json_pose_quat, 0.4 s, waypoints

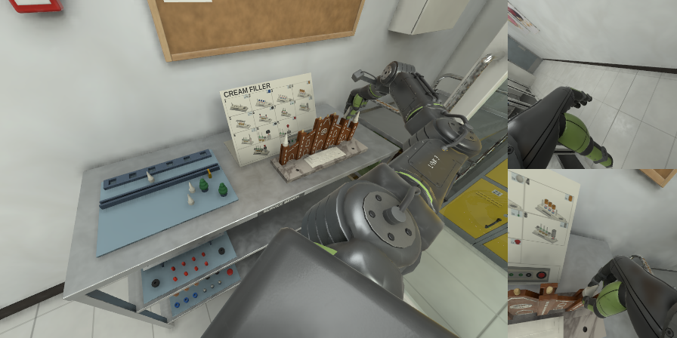R 194 -845 169, 14 8 -99, 57 -82 2, 7, tips 15 32 124, 15 61 126, 7 46 63, -10 43 55, -22 42 51. L 268 482 256, 1 1 -100, -85 -53 -1, 96, tips 15 12 123, 21 -106 124, 4 -106 125, -13 -107 122, -28 -104 102. Base. Head -52 46. Camera 69 -65 565, 43 -55 -72, -79 -61 0
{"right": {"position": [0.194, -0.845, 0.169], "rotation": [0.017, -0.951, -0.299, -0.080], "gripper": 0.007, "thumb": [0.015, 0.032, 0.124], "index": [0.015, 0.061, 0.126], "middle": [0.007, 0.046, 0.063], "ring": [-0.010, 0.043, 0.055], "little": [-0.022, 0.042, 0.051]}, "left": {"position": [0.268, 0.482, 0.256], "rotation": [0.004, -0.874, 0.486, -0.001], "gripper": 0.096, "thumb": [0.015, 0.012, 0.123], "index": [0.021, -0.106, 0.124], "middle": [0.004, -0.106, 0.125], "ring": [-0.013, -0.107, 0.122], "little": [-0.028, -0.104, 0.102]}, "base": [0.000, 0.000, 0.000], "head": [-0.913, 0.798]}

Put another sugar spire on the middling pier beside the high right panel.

{"right": {"position": [0.194, -0.845, 0.165], "rotation": [0.024, -0.951, -0.297, -0.077], "thumb": [0.015, 0.030, 0.124], "middle": [0.007, 0.045, 0.063], "ring": [-0.010, 0.044, 0.055], "little": [-0.021, 0.040, 0.052]}, "left": {"rotation": [0.003, -0.874, 0.486, -0.001]}, "base": [0.001, 0.000, 0.000]}
